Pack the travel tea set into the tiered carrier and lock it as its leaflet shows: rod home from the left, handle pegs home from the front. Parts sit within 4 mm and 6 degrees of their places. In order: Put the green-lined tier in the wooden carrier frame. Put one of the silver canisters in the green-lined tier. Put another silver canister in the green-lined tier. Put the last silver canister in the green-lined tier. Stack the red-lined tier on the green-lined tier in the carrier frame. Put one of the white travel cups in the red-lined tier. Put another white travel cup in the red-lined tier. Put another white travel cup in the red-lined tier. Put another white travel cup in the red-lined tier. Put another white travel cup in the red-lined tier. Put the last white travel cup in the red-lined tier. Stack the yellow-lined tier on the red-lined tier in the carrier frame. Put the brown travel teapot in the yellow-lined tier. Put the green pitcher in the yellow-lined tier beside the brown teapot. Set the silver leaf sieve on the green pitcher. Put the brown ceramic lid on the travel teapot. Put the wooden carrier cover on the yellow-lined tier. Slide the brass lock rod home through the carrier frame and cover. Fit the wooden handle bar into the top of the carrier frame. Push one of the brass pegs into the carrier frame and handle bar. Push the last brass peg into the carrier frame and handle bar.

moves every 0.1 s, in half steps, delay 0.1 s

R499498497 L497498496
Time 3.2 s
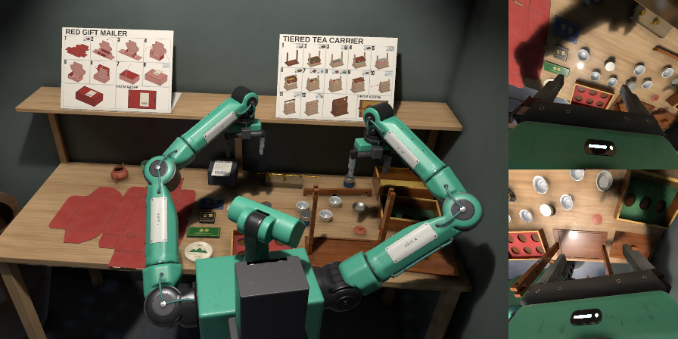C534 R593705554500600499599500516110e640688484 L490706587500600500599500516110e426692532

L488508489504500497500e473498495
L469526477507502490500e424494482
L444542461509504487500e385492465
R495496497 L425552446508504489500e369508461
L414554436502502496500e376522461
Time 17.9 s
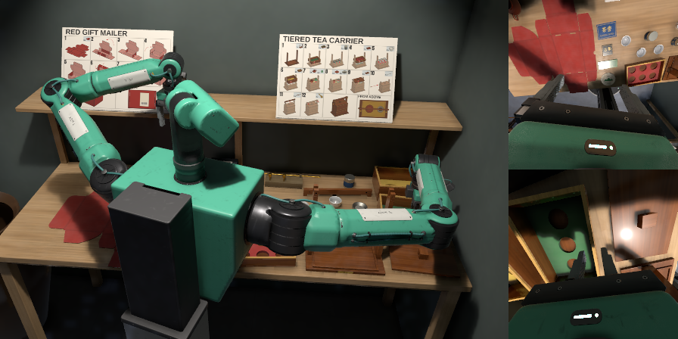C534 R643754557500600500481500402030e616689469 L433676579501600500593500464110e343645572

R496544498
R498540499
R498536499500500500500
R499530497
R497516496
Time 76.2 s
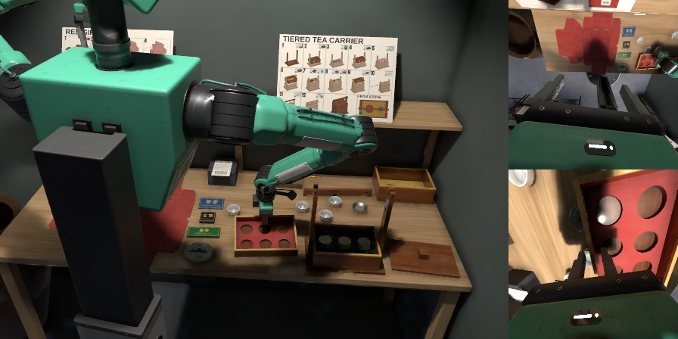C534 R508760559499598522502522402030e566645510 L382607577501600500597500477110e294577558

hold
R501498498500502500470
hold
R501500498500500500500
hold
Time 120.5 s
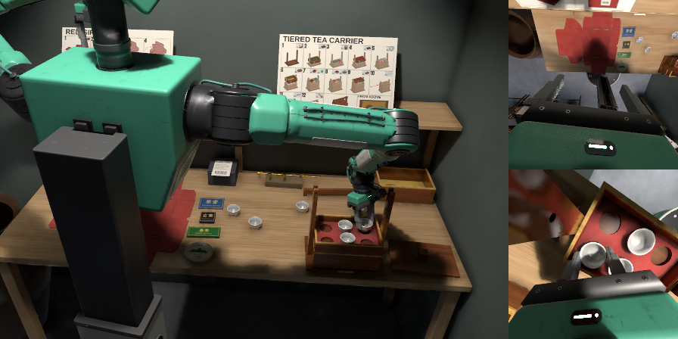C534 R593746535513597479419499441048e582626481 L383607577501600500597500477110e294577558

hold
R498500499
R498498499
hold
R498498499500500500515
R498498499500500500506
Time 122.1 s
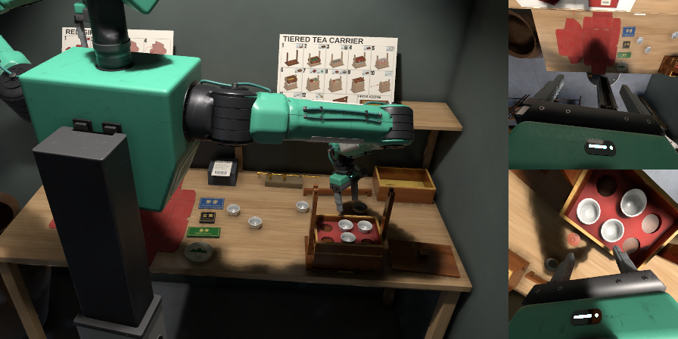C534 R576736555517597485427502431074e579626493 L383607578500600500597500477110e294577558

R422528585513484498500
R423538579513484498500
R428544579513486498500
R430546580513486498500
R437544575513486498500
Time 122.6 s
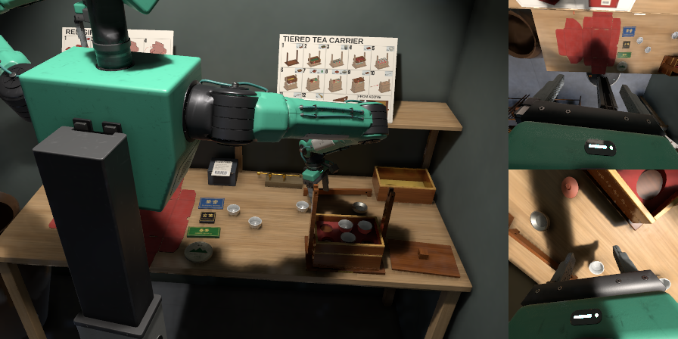C534 R554748580521598499439512422074e568636513 L382607577501600500597500477110e294577558

R450532559511490497500
R467520541508494498500
R483508518504496500500
hold
R501498498
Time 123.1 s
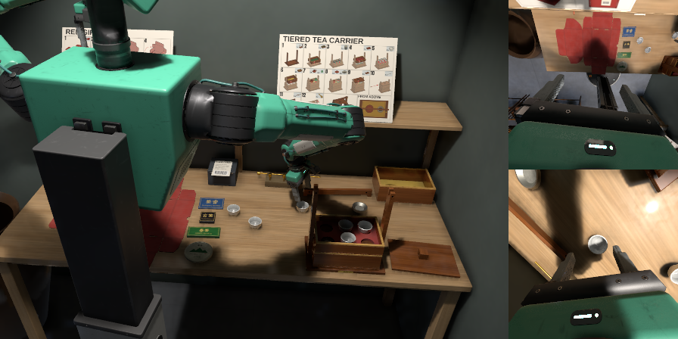C534 R547753590522597506443517419074e561641520 L382607577501600500597499477110e294577558

hold
hold
hold
hold
hold
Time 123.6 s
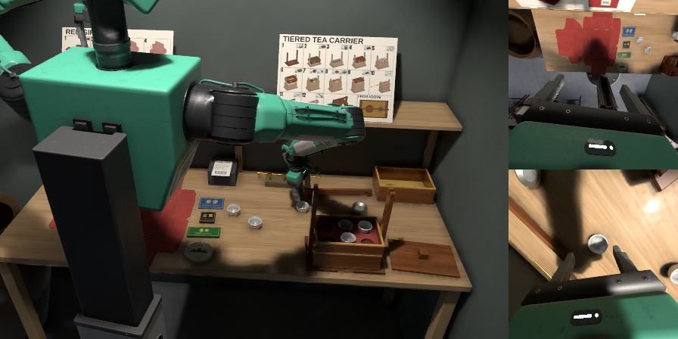C534 R547753590521597506443517419074e561641520 L382607577501600500597500477110e294577558

hold
hold
R501498498
R502498496
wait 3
R500516496495500502500
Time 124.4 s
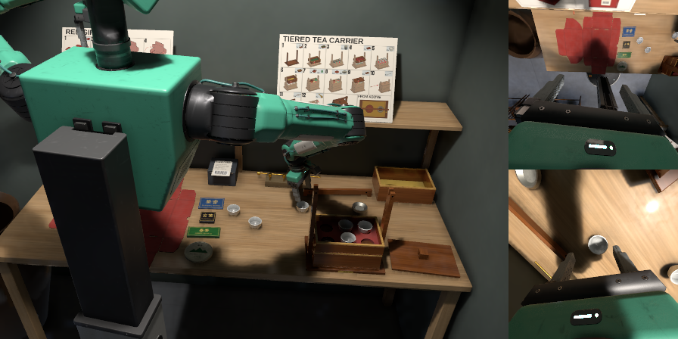C534 R547753590521597506443517419074e561641520 L382607577501600500597500477110e294577558

R501534494487500502500
R501542494485500503500
R500538496486500501500
R501536494486500501500
R500534496486500501500
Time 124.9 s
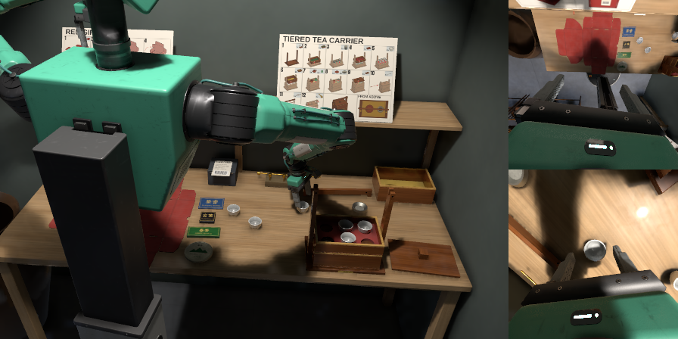C534 R548763589520598495443507418074e553648525 L382607578501600500597500477110e294577558

R499530497488500501500
R497526496491500500500
R499514497496500500500
hold
hold
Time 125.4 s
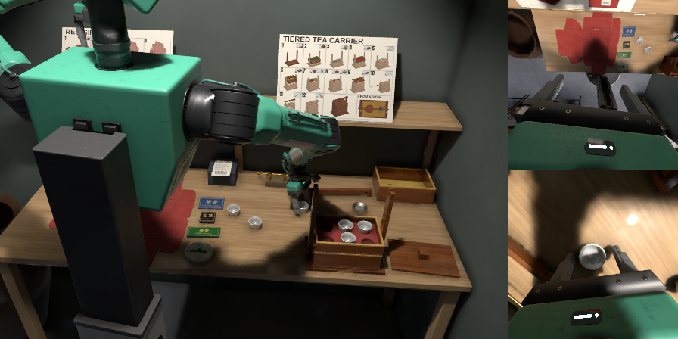C534 R548770589519597486443499418074e546654528 L382607577501600500597499477110e294577558

R499496497500500500469
hold
hold
hold
R501498498
R501498498500500500492
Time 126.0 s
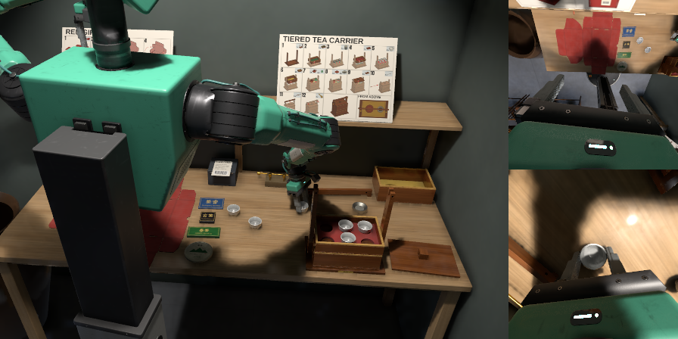C534 R548769589519597486443499418049e546653528 L382607577501600500597499477110e294577558

hold
hold
R498476483500510500500
R497456464500522500500
R498456431500544500500
R497462403500564500500e564464448
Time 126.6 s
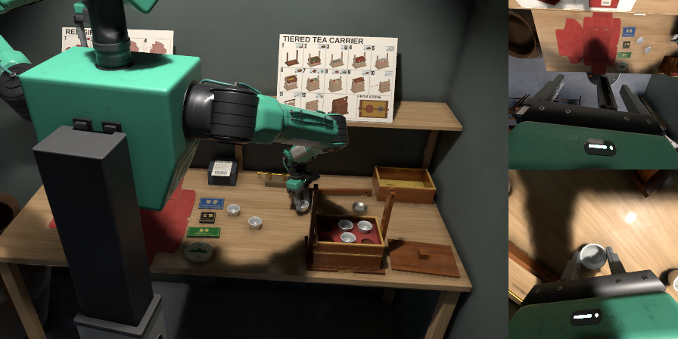C534 R547762579516597482425500433049e555648523 L382607577501600500597499477110e294577558

R511452404500576500500
R528432427499578502500
R546416448499578502500
R555408461497578501500
R553410460497578501500
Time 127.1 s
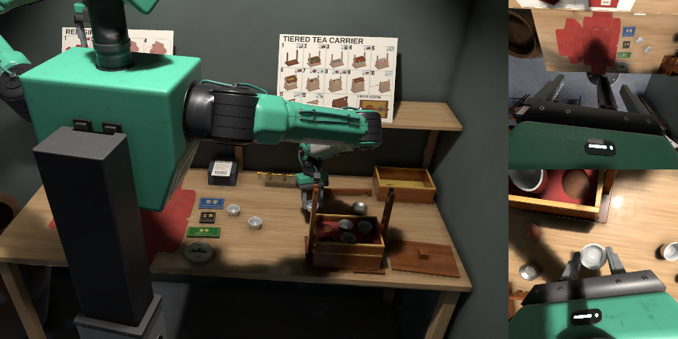C534 R555744564502597476400500492049e572635504 L383607577501600500597500477110e294577558

R544422448499576502500
R527442428500578500500
R510466410500576500500e532464411
R497496401499572502500
R491518407499562502500
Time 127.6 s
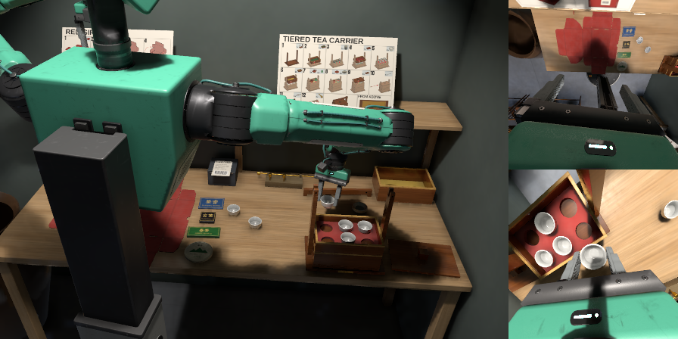C534 R561733542484597481423500563049e582625480 L383607577501600500597500477110e294577558

R491538441499538502500
R494542477500516500500
R497528496
hold
hold
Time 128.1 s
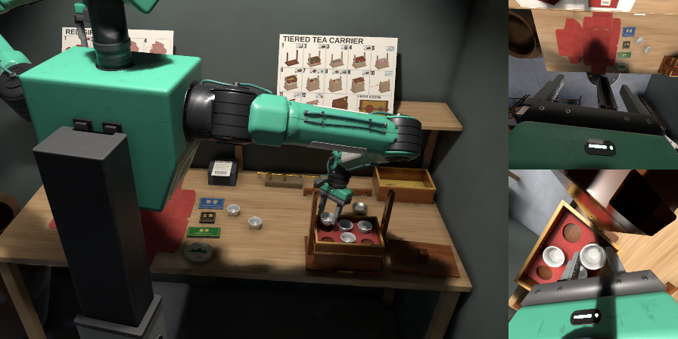C534 R560740537482597483431500572049e582627476 L383607578500600500597500477110e294577558

hold
hold
R498498499
hold
hold
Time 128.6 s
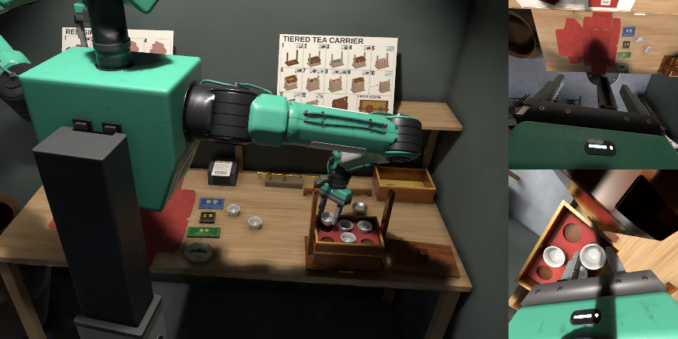C534 R560740536482597483431500572049e582627476 L383607577501600500597500477110e294577558

hold
hold
hold
hold
hold
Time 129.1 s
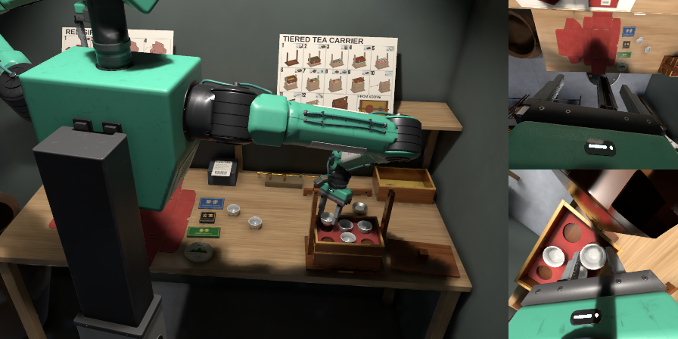C534 R560740536482597483431500572049e582627476 L383607577501600500597500477110e294577558

R497498501
hold
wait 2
R499510497
R500520500
R500524500
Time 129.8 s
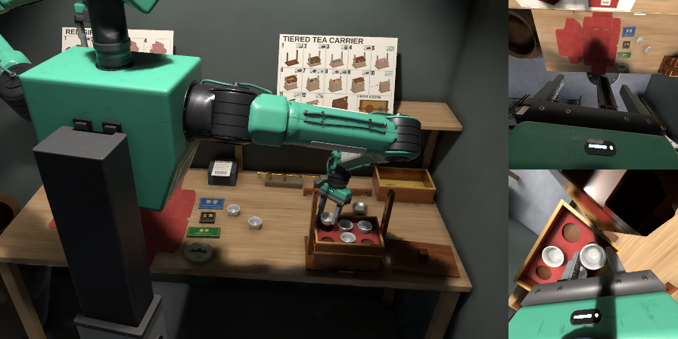C534 R560742537482597483431500572049e582628478 L383607577501600500597500477110e294577558

R498522499
R497520496
R496516498
R499508497
hold
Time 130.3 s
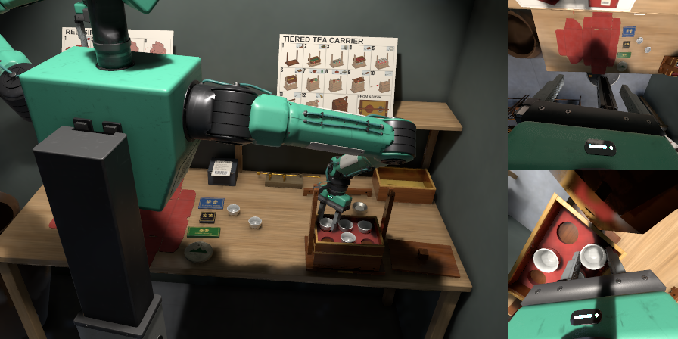C534 R560748537482597483431500572049e581631480 L383607577501600500597500477110e294577558

hold
hold
R498498499500498500515
R498498499500498500506
hold
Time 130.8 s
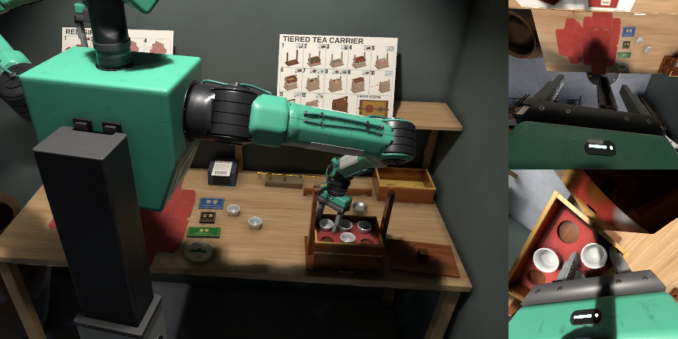C534 R561748537482597483430500572057e581631480 L383607577501600500597500477110e294577558

hold
R498482499
R498454499
R484438512500502500519
R458442536499504502500
